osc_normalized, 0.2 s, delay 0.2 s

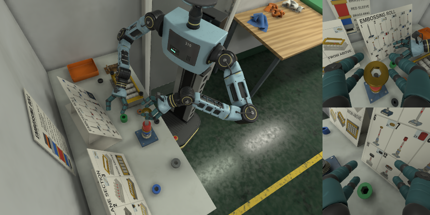R 517 -137 886, 74 38 -56, 46 -89 0, 70, tips 19 -43 131, 19 43 131, -19 43 131, -19 -43 131. L 482 69 1063, 57 -62 -54, -73 -68 0, 47, tips 19 32 131, 19 -31 131, -19 -33 131, -19 33 131. Base. Camera 872 422 1893, -46 -31 -83, -64 76 7

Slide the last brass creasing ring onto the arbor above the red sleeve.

[0.000, 0.000, 0.000, 0.000, 0.000, 0.000, -0.26, 0.000, 0.000, 0.000, 0.000, 0.000, 0.000, 0.000, 0.000, 0.000, 0.000, 0.000, 0.000, -0.007, 0.008, -0.086, 0.000, 0.000, 0.000, 0.10, 0.000, 0.000, 0.000, 0.000, 0.000, 0.000, 0.000, 0.000, 0.000, 0.000, 0.000, 0.000, 0.000, 0.000, 0.000]
